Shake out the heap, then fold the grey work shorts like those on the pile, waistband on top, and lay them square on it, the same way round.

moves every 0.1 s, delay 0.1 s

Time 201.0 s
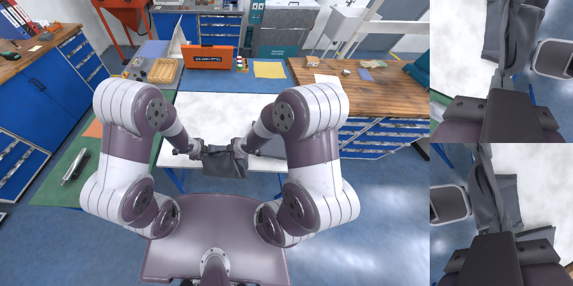C557 R512662344474591533504467594008e534546301 L483663343528591530496533406007e459545303

R501506511495500501500 L501505512495500500500
R501506512495500501500 L501505513495500499500
R500506512495500501500 L501506513495500499500
R500506512494500501500 L501507513494500499500
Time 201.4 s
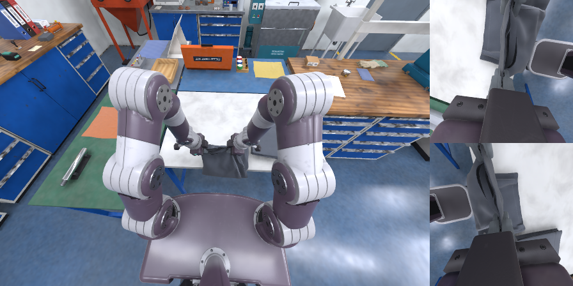C557 R513665348473593526504474597008e533547308 L483665348529593523496526403007e459546310

R501507513494500501500 L501508513494500499500
R501509514494500501500 L501509514494500500500
R500510514494500501500 L501509515494500500500
R501510514493500501500 L501510515493500499500
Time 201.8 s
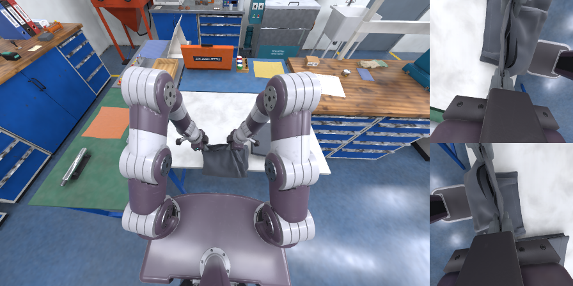C557 R513669354472595517504484599008e534552315 L484669354529594514496516401007e460551318

R501511514493500501500 L501512514493500499500
R501512514494500501500 L501512514493500500500
R501513514494500502500 L501513514493500500500
R501513513493500502500 L501513514494500499500
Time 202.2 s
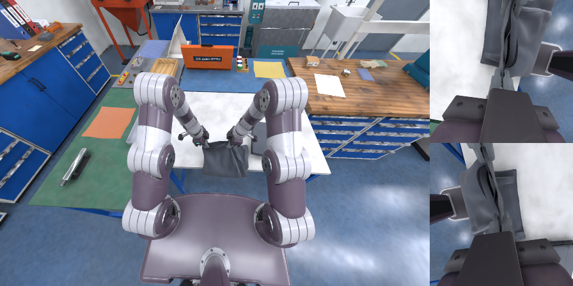C557 R513676362470595505504496600008e535562324 L484675362530595502495503400007e460561328

R501513513493500501500 L501513514494500499500
R501512512494500500500 L501513513494500500500
R501512511495500500500 L500513512494499500500
R500513511495500501500 L500513511495499500500
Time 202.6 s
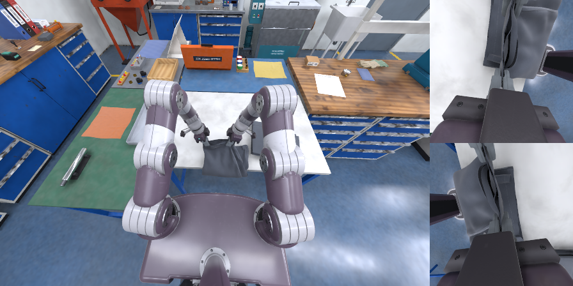C557 R514682367469595495504507600008e536571330 L485682368530595492495493400007e459571334

R500513511495501501500 L501513511495500500500
R501512510495501501500 L501513511495500500500
R501512509495500500500 L501512510495500500500
R501512508496500500500 L500511508496500500500
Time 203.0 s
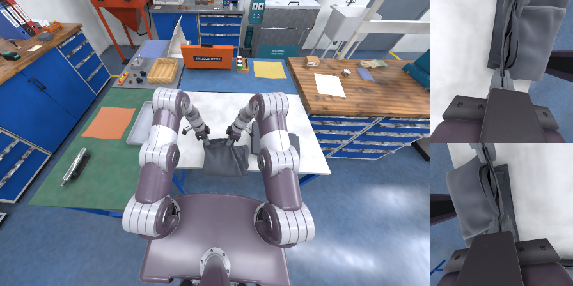C557 R514687372468594488504514599008e536579334 L485687373530594485496485401007e459578338

R500511506496500501500 L500511507496500500500
R500509506496500501500 L501510506496500500500
R501509506497500500500 L501509506497500500500
R500508505497500500500 L500508505497500500500
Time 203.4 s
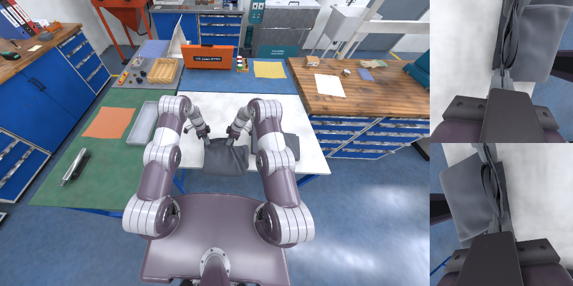C557 R514693376468593480504522597008e537591338 L485693377530593477496478403007e460590342

R500507503497500500500 L500508504497500500500
R500507503498501500500 L500507503498500500500
R500506502498501500500 L500506502498500500500
L500503500
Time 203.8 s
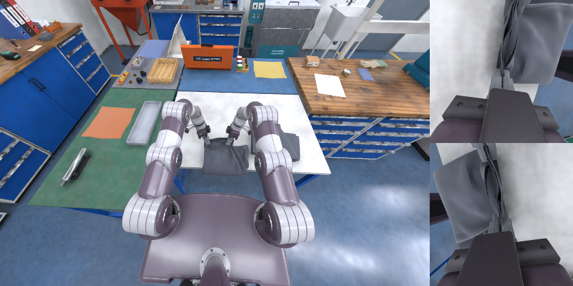C557 R514697377468592477504526596008e537597339 L485696379530592474496474404007e459596344

hold
R500499499
hold
R500499499500500500511 L500500499500500500512
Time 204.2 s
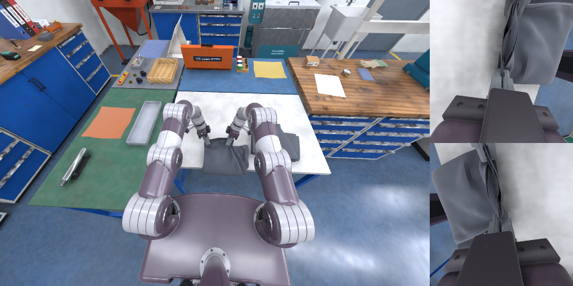C557 R514697378468592476504527596008e537598340 L485697379530591473496473404007e459597344

R500499500 L500500500
R500499501500500500523 L500499500500500500515
R500499502 L500498502
R500499503500500500508 L500498503500500500509
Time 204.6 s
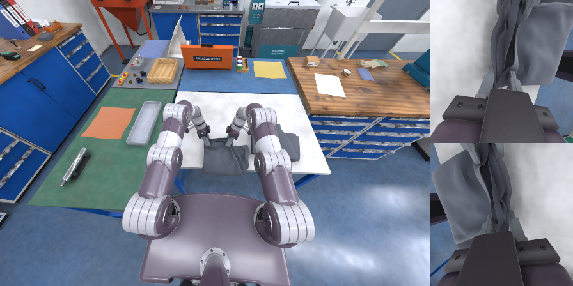C557 R514697378468592476504527596034e537599340 L485697379530591472496472404034e459598344

R501498504 L500498505
R502497507 L499497507
R502495511501500500500 L499496510501500500500
R502494513502500500500 L499494514503500500500
